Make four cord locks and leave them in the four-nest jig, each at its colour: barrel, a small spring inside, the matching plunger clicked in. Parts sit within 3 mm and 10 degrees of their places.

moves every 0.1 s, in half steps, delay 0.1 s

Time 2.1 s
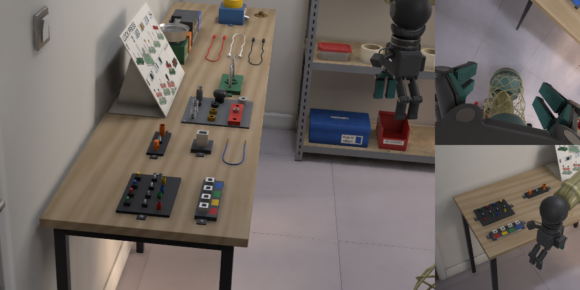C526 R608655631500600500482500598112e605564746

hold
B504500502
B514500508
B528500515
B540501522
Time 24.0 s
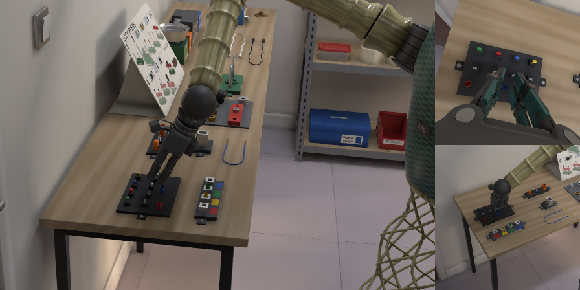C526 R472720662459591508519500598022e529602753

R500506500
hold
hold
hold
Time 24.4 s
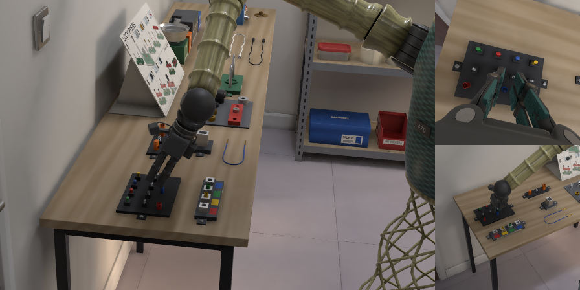C526 R472722662459591508519500598022e528603753

hold
R500510500
R500518500
R500518500
R501512498
hold
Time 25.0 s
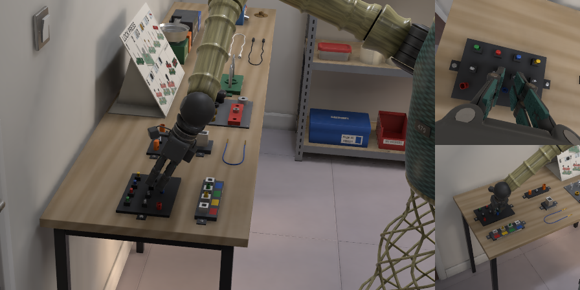C526 R472725662459591508519500598022e527604752

hold
R502500501500500500487
hold
hold
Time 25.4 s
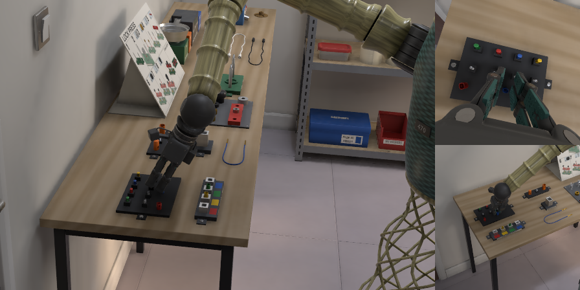C526 R472725662459591508519500598020e527605752

hold
hold
R500498500500500500496
hold
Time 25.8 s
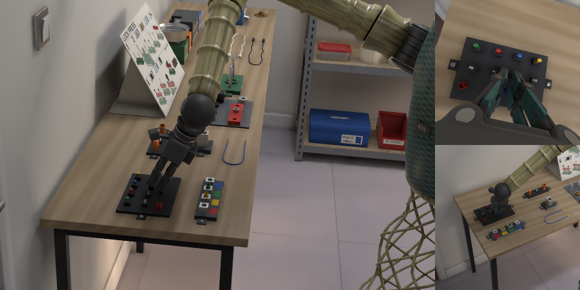C526 R472726662459591508519500598012e527605752

hold
R501500498
R501498498
R501490498
R502478501
R513468504e510488517
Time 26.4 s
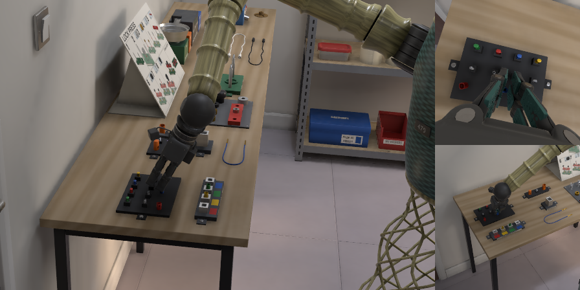C526 R472725662459591508519500598012e527604752

R527462508502498501500
R547466516500496500500
R566474525500496500500
R581486530500496500500
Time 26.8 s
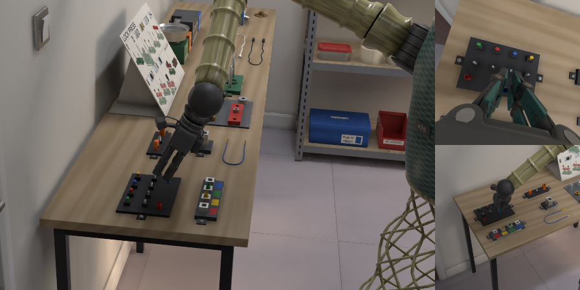C526 R478717664458591507517500599012e531600757

R589496532e522494546
R581500530501496498500e521498543
R570502524502496499500e515500534
R551510517502498499500e507504519
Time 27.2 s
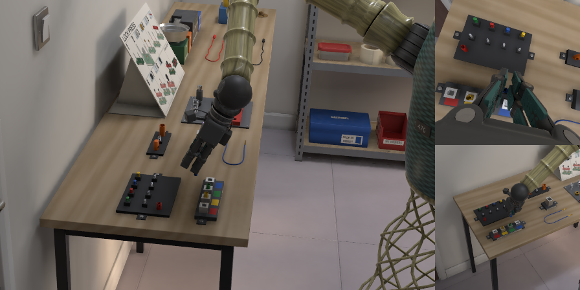C526 R496715671458590506514500599012e536598768

R531518509500498500500e501508511
R513518504
R504512501
R500506500
